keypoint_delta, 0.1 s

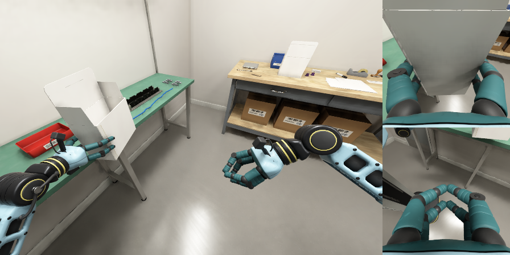R 117 355 208, -79 61 -6, -8 0 100, 0, tips 19 -5 130, 19 8 130, -19 7 131, -19 -6 130. L -361 366 350, 10 31 95, 99 0 -11, 111, tips 19 64 132, 19 -63 132, -19 -58 132, -19 59 132. Base. Head 0 40. Camera 496, 0 64 77, 100 0 0

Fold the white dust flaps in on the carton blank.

R500500500t500501499i500497499m500496499r500503498 L500500500486500501515499498t500495502i500510503m500521503r500478503 B529481492
